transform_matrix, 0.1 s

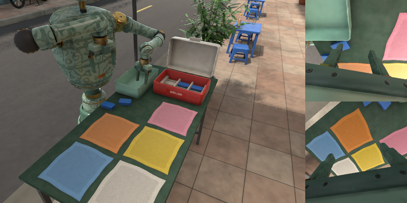R 391 -127 392, 0 0 -100, 0 100 0, 110. L 334 183 158, 2 -21 -98, 100 6 1, 63. Base. Camera 1200 -644 854, -55 60 -59, 73 69 2
right matrix: -1.000 0.000 -0.001 0.391 0.000 1.000 0.000 -0.127 0.001 0.000 -1.000 0.392; gripper: 0.110
left matrix: -0.052 0.998 0.020 0.334 0.977 0.055 -0.205 0.183 -0.206 0.009 -0.979 0.158; gripper: 0.063
base: 0.000 0.000 0.000

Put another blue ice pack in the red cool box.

left matrix: 0.093 0.996 -0.011 0.325 0.974 -0.093 -0.206 0.165 -0.206 0.008 -0.979 0.157
